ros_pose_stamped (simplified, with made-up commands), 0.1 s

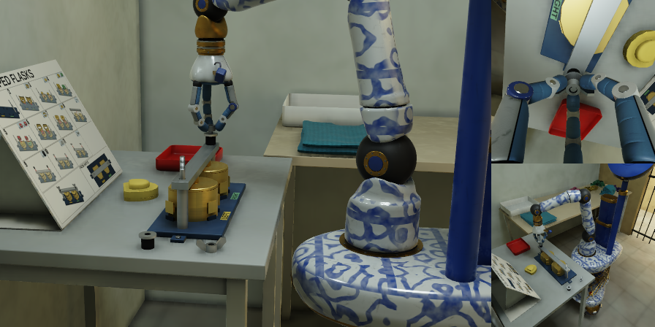R 414 -161 146, 0 0 -100, 98 -18 0, 19, tips 0 -17 146, 16 9 146, -15 9 146. Base. Camera 222 1305 420, 8 -97 -24, -100 -8 2
pose: {position: {x: 0.4137, y: -0.1606, z: 0.1464}, orientation: {x: -0.768, y: -0.641, z: 0.003, w: 0.000}}
gripper: {position: 0.0189}
thumb: {thumb_x: 0.0000, thumb_y: -0.0172, thumb_z: 0.1462}
index: {index_x: 0.0157, index_y: 0.0088, index_z: 0.1459}
middle: {middle_x: -0.0148, middle_y: 0.0087, middle_z: 0.1465}
base: {forward: 0.0000, left: 0.0000, turn_left: 0.000}

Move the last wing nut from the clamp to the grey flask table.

gripper: {position: 0.0149}
thumb: {thumb_x: 0.0000, thumb_y: -0.0152, thumb_z: 0.1458}
index: {index_x: 0.0122, index_y: 0.0069, index_z: 0.1455}
middle: {middle_x: -0.0128, middle_y: 0.0069, middle_z: 0.1455}
base: {forward: 0.0001, left: 0.0000, turn_left: 0.000}
